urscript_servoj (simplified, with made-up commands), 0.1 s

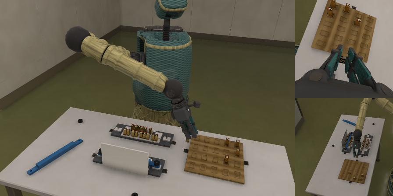R joints 126 28 59 113 117 43 -2, 677 69 991, 14 41 -90, 95 -31 1, 18. Torso joints 543. Base. Camera 1622 -179 1703, -87 4 -49, 3 100 2
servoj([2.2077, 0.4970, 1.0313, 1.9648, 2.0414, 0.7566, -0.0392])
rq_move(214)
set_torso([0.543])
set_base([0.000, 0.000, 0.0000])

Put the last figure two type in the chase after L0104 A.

servoj([2.2542, 0.6013, 1.0014, 2.0826, 2.0224, 0.7624, -0.0352])
rq_move(255)
